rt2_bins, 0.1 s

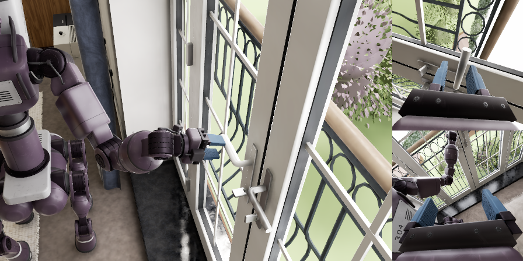R 468 -112 1178, 24 93 -28, 92 -30 -24, 94. L 648 679 1098, 0 96 -28, 0 28 96, 40. Camera 1401 382 1862, -72 22 -66, 27 96 2

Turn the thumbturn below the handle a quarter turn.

0 128 128 128 128 128 128 0 138 124 114 136 128 128 145
